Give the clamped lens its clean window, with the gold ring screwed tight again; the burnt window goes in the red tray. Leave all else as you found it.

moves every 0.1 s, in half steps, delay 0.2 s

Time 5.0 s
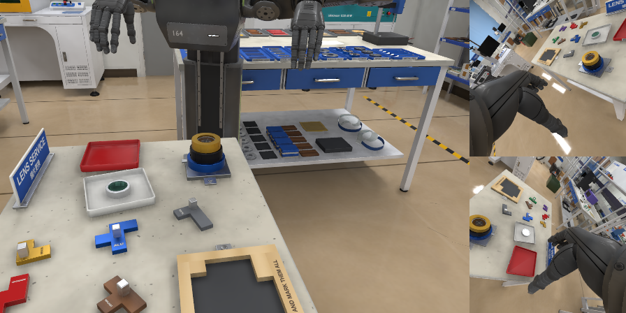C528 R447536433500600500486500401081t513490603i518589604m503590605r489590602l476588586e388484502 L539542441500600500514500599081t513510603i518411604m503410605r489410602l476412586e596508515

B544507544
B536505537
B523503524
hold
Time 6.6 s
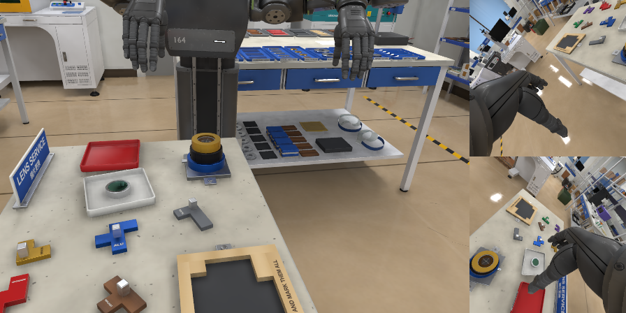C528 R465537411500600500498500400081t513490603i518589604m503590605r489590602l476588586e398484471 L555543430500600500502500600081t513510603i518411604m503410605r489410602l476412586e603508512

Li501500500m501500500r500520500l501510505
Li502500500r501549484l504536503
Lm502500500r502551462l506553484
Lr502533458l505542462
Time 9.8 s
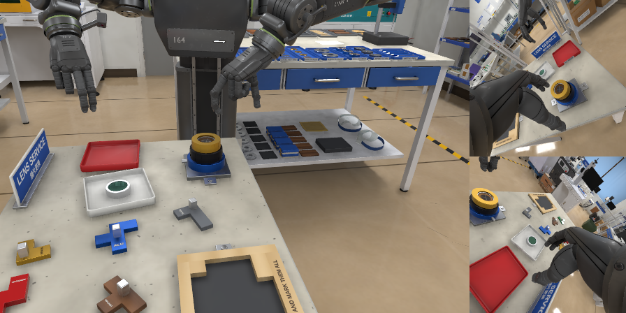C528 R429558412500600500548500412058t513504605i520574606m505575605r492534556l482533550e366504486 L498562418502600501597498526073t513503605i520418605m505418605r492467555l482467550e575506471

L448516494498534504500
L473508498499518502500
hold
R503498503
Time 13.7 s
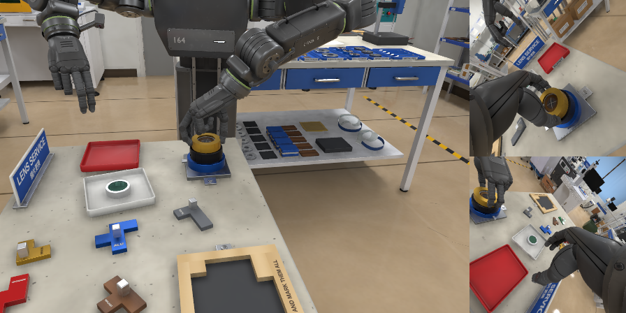C528 R429558412500600500548500412058t513504605i520574606m505575605r492534555l482533550e366504486 L487578416500600500597500524051t508492604i521429605m506428605r492467549l482466545e566514464

L500500504500410500500t511474496i497512499l500499499e487438505
L500500504500406500500e493478501
L498500504500402500500t512474496i497513499r500499499l500499499
L498500504497394501500
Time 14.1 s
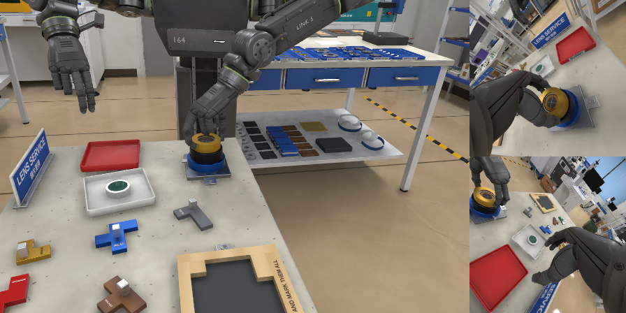C528 R429558412500600500548500412058t513504605i520574606m505575605r492534555l482533550e366504486 L487578416501600501577499564052t510492604i520428605m505428605r492466548l482465544e565504465

L497498503497386501500
L496500505497380501500t505475496m500512498r499499499e437510470
L496500505497378501500e416494468
L495500502498376499500e384460472
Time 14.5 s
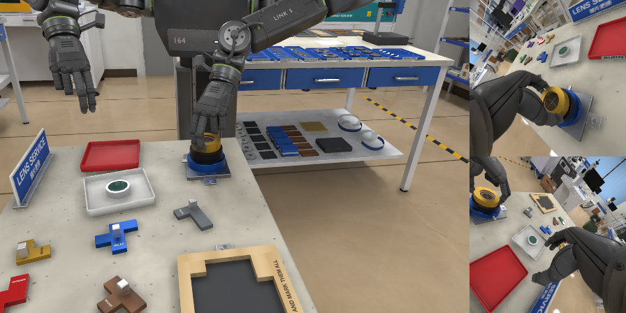C528 R430558412500600500548500412058t513504605i520574606m505575605r492534555l482533550e366504486 L488578416500600501524499597052t515492605i519427605m504429605r492465547l482465543e560506462

L495500502499380497500e361436482
L497500501499390497500e365438492
L497500501499406497500t503482498i500510500m501508499e383456500
L497500501498430499500t501495500i500503500m500502500e417476503
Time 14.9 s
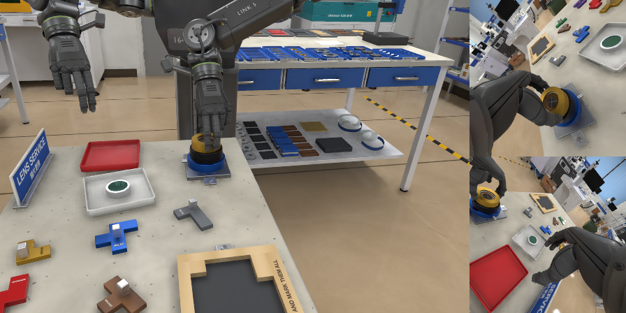C528 R429558413500600500548500412058t513504605i520574606m505575605r492534555l482533550e366504486 L487578416500600500456500590051t514492605i519428605m504429605r491464547l482465543e540497459

L497500501500456500500t500501500i500499500m500499500
L499500502500478500500t501501500i500499500m500499500
Lt502502500i500498500m500499500
Lt502502500i500497500m500498500
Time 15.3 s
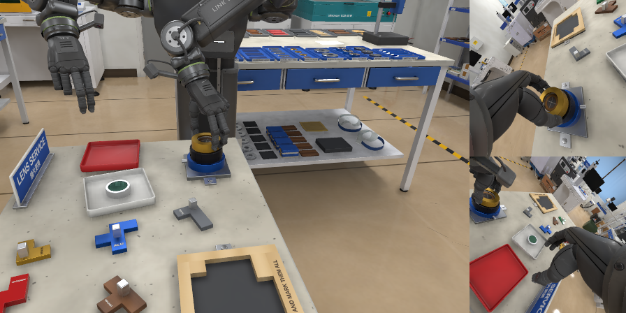C528 R429558412500600500548500412058t513504605i520574606m505575605r492534555l482533550e366504486 L487578416500600499429500571056t512495605i519426605m504427605r491464547l482465543e530494459

Lt501506500i500494500m500495500r500500501l500500501
Lt500505500i500496500m501495500r500501503l500502502
Lt499503500i500499500m501497500r500502506l501502505
L502498501500508500500t499500500i500502500m501500500l500501503e497496501
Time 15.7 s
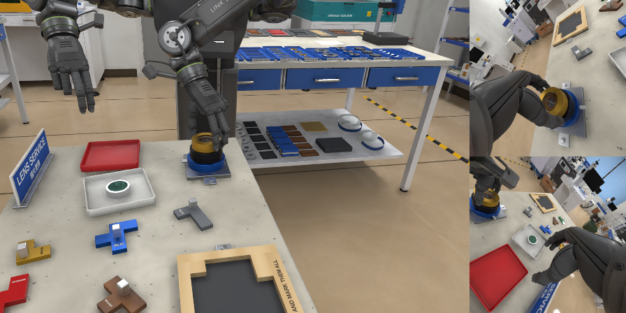C528 R429558412500600500548500412058t513504605i520574606m505575605r492534555l482533550e366504486 L487578416500600499429500570066t514500605i519421606m504422605r491465549l482466544e529494459

L502498501500520500500r500500503
L502498501500546500500r500499503l500500501
L503498503500572500500i501500500r500500502e559496505
L504498502500600500500e588506506
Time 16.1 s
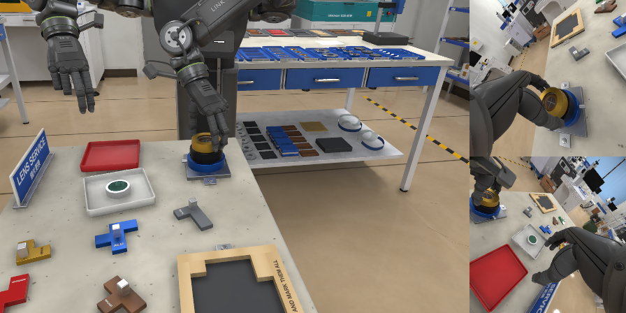C528 R429558412500600500548500412058t513504605i520574606m505575605r492534555l482533550e366504486 L487578416500600500437500577065t513499605i519423605m505422606r491466553l481466547e531493459

L503500503500618500500r500500501l500500501e615524508
L501500503500630500500l500500501e624536514
L501498503500632500500e617540520
L503498503500634500500l501500501e603540523
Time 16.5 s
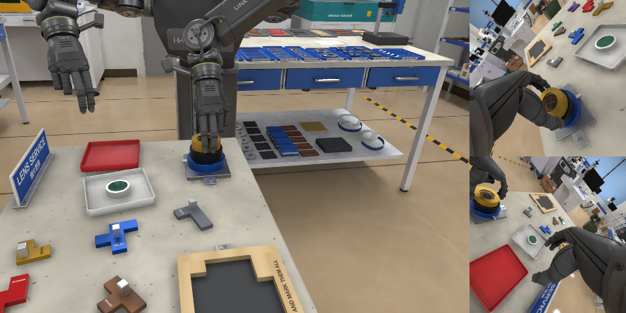C528 R429558412500600500548500412058t513504605i520574606m505575605r492534555l482533550e366504486 L487578416501600500495500600065t513499605i520423606m505422606r491466555l481467548e548495461

L503498503501630503500e573526521
L504498502501618503500
L503498497498604504500
L500496496497598503500l500501501
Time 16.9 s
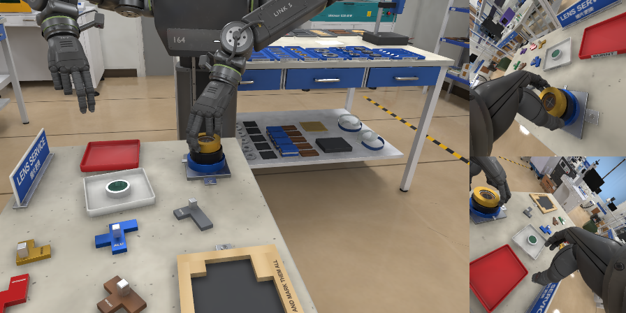C528 R429558412500600500548500412058t513504605i520574606m505575605r492534555l482533550e366504486 L487578417502600501566498575065t513499605i520423606m505422606r491466555l482467549e561500464

L499498497498604504500
L502498501501614503500e504606484
L502498501501624503500
L500496504501628503500
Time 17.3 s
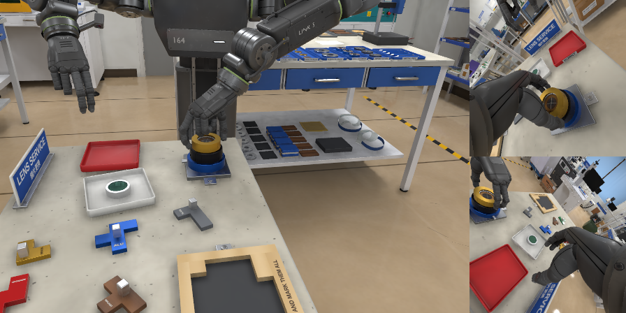C528 R429558412500600500548500412058t513504605i520574606m505575605r492534555l482533550e366504486 L487578416502600500597498524065t513499605i520423606m505422606r491466555l482468550e565512463

L498498504501620503500e417550464
L498498504499606502500t500498500i500502500m500502500e413520469
L498498504499578502500t500492500i500508500m500508500
L498498504498548499500t500489500i500511500m500512500e447494482
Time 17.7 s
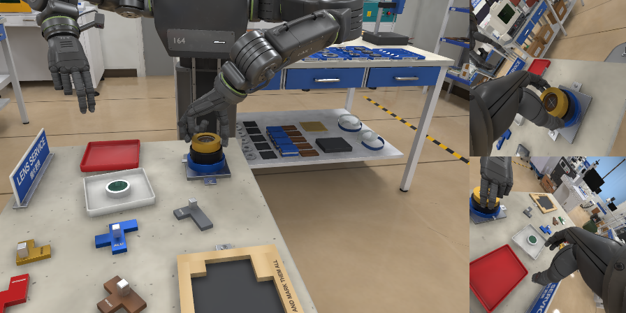C528 R429558412500600500548500412058t513504605i520574606m505575605r492534555l482533550e366503486 L487578416500600500590500456064t513499605i520423605m505423606r491466555l482468550e554522458

L501500503499518497500t500489500i500511500m500512500
L501500503499492497500t500496500i499500500m500500499
L504500502500460500500t499486500i499503500m500503499r500500498l501499498
L504500502500430500500t500476497i499508499m500508497e559482520
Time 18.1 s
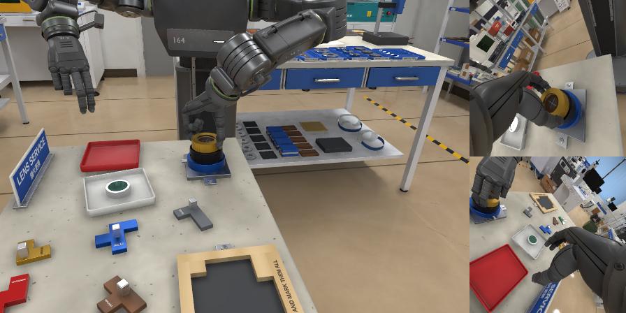C528 R429558412500600500548500412058t513504605i520574606m505575605r492534555l482533550e366504486 L487578416500600500580500440054t513496605i521430606m505429606r491466555l482468550e549521457

L502498501500400500500t501475497i499510499m500510498r500500497
L501498503498382499500t502475496i499512499m500513498l500500498
L501498503497374501500i498513499r500500498e554426531
L499498502497376503500m500514498r500500498l500500498
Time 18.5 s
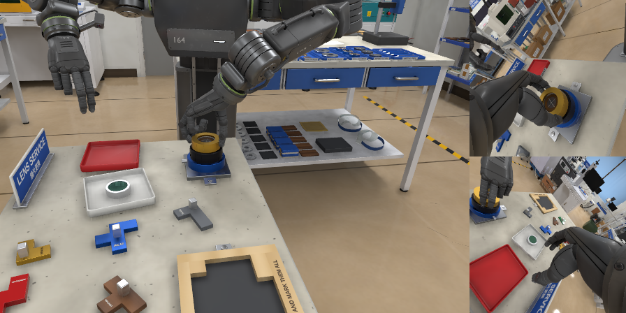C528 R429558413500600500548500412058t513504605i520574606m505575605r492534555l482533550e366504486 L487578416502600500600498495052t513493605i521429605m505428605r492466552l482467547e560516461

L499498502498396504500r500500498l500500498
L498498504500422504500e448384511
L499500502501442503500t501475496i499513499m500513498r500500498l500499498
L501500503502450501500e412402509
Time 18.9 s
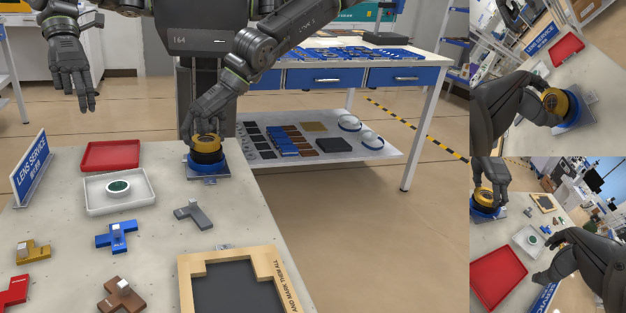C528 R429558413500600500548500412058t513504605i520574606m505575605r492534555l482533550e366504486 L487578416500600499588500548052t513494605i520429605m505429605r492466550l482467545e560498464

L502500505501452498500e437440506
L501502507503440499500i499512499r500499498l500499499e499504497
L500502504500412500500e545570484
L502500501497384501500t505476496l500499499e541592474
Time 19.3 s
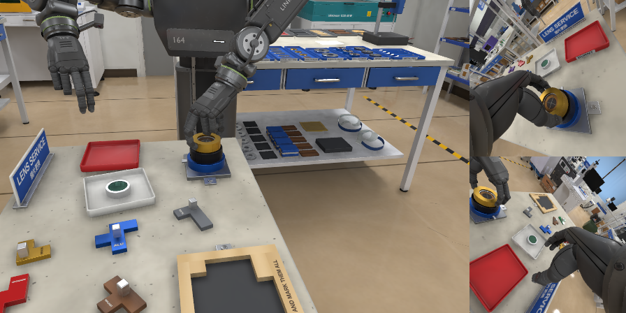C528 R429558412501600500548500412058t513504605i520574606m505575605r492534555l482533550e366504486 L487578416501600500570499571052t510493604i520429605m505428605r492466549l482465544e550486466

L503498499497368501500t507476497m500515497r500499499
L502498501497364501500e442536468
L501498503497364501500e406510470
L501498503498370499500e387488480
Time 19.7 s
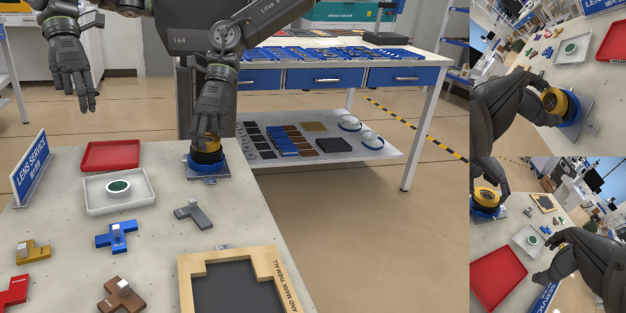C528 R430558412500600500548500412058t513504605i520574606m505575605r492534555l482533550e366504486 L487578416500600500508500600052t513493605i521429606m505428605r492465547l481465543e552497461

L501498503500384500500e389486487
L500498504500406500500t501486499i499507500m500507499e403486495
L500498504500434500500t500498500i500501500m500501500e430494497
L500498504501462498500t500501500i500499500m500499500
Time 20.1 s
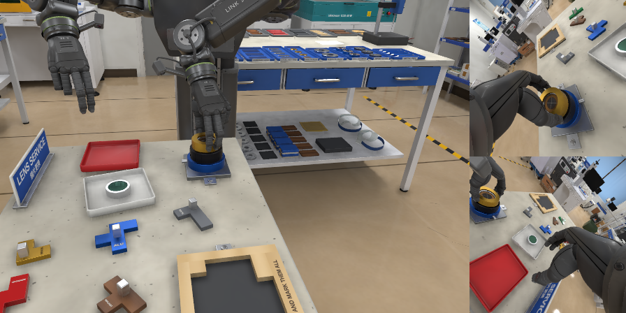C528 R429558412500600500548500412058t513504605i520574606m505575605r492534555l482533550e366504486 L487578416500600500442500582052t513493605i521429606m505428605r492464547l481465543e535495459

L500500504501490498500t501501500i500498500m500499500
L500500504501518498500t501502500i500498500m500498500
L501500503500552500500t501502500i500498500m500498500e530488506
L503498503502582501500t500506500i500495500m500495500r500501502l500500501
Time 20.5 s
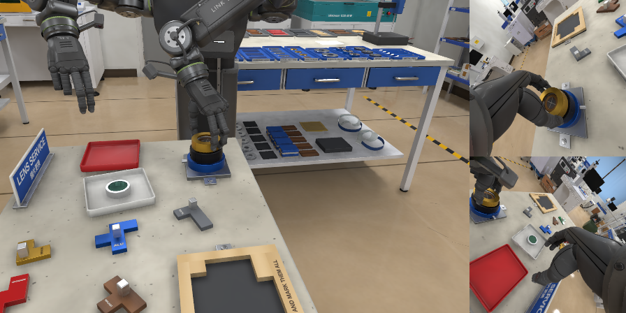C528 R429558412500600500548500412058t513504605i520574606m505575605r492534555l482533550e366504486 L487578416500600499433501574057t513495605i521426606m505426605r492464547l481465543e531494459

L503498503502608501500t499504500i499496500r500501505l501502504e596506509
L503498503502622501500i499498500m500498500r500501505l500501503e624532510
L503500503500630500500t499500500l501502504e630546515
L504498502499632502500m500501500l500500502
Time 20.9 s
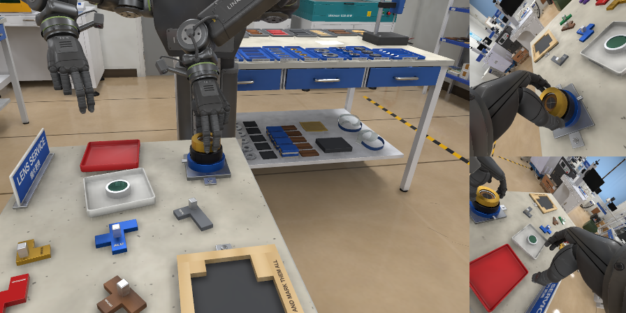C528 R429558412501600500548500412058t513504605i520574606m505575605r492534555l482533550e366504486 L486578416501600501492499600065t513500605i520422606m505421605r492466552l482466546e544494460

L503500503499634502500r500500502e592534523
L504498502499628502500l500500501
L503498499499614502500r500500502l500500501e539524510
L502496496498600504500r500500502l500500501
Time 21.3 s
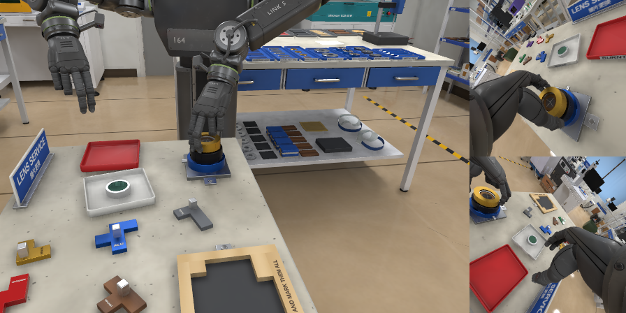C528 R429558412500600500548500412058t513504605i520574606m505575605r492534555l482533550e366504486 L487578417502600501557498582065t513499605i520422606m505422605r492466553l482466548e560499464

L500496496499598502500l500500501
L500496500501606503500
L501498503501616503500l501501501
L501498503500626504500e461590473
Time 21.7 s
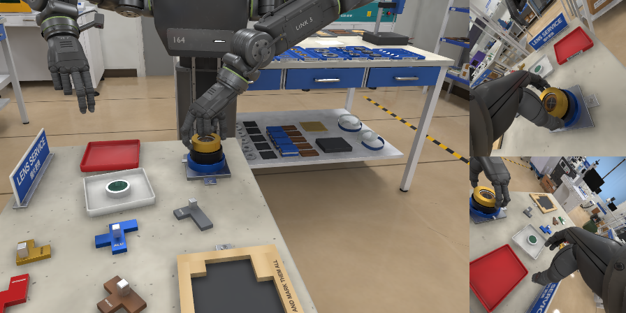C528 R429558412500600500548500412058t513504605i520574606m505575605r492534555l482533550e366503486 L487578416502600500593498536065t513499605i520422606m505422605r492466555l482466549e565509464

L498498504500626504500
L498498504501618503500
L498498504499598502500t500496500i500503500m500504500e415516470
L501500503500570500500t500490500i500509500m500510500e429492477
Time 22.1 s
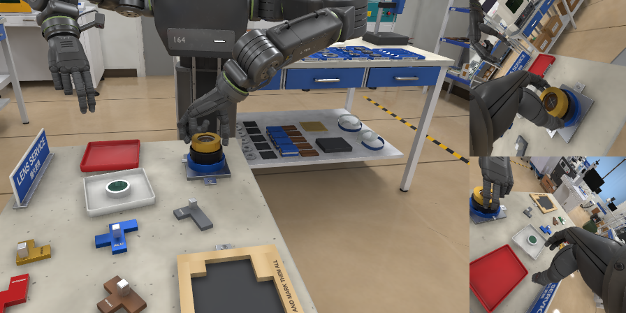C528 R429558412500600500548500412058t513504605i520574606m505575605r492534555l482533550e366503486 L487578416500600500594500465065t513499605i520422606m505422605r492466555l482467550e557522459

L501498503498540499500t500489500i500511500m500512500
L501498503498510499500t500501500i500510500m500510500
L501498503498482499500t500497500i500499500m500501500
L504498502499450497500t500485500i499502500m500504499r500500498l500500499
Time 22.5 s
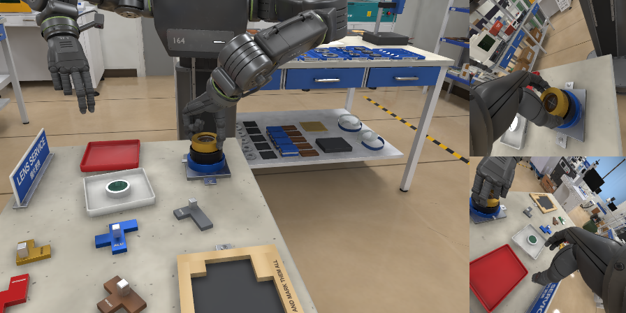C528 R429558412500600500548500412058t513504605i520574606m505575605r492534555l482533550e366504486 L487578416499600500579500439054t513497605i520430606m505430606r492466555l482467550e549521456

L504498500499420497500t501474497i499506499m500508497l500500498
L504498502500394500500t502473496i499510499m500511497r500500497e578470530
L501498503499378502500i499512499m500513497l501500498
L500498504499370502500i499513499m500514497r500500498l501500498e546414530
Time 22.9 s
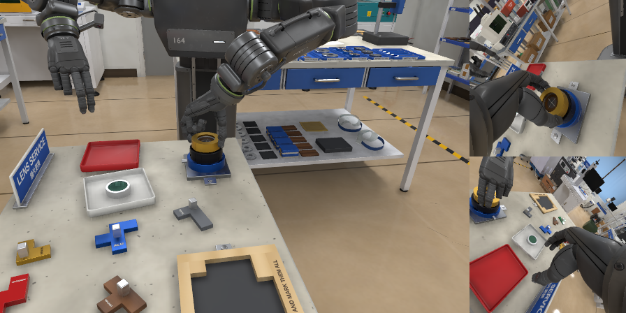C528 R429558412500600500548500412058t513504605i520574606m505575605r492534555l482533550e366504486 L487578416501600500596499473052t512493605i520428605m505428605r492466553l482467548e558519460

L498498504499378502500r500500498
L498498504498402504500r500500498l500500498e470374516
L498498504498428504500
L498498504499444502500t504474496i498511499m499513498r500500498l500500498
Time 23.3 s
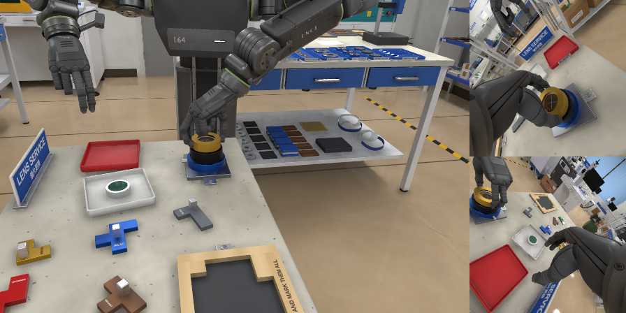C528 R429558412500600500548500412058t513504605i520574606m505575605r492534555l482533550e366503486 L487578416501600500591499542052t512494604i521429605m506429605r492466551l483467546e562502464

L500498504500450500500e412406509
L502500505501450498500e453456504
L500502506501428498500r500499498l500499499e521534491
L500500504498400499500e548586479
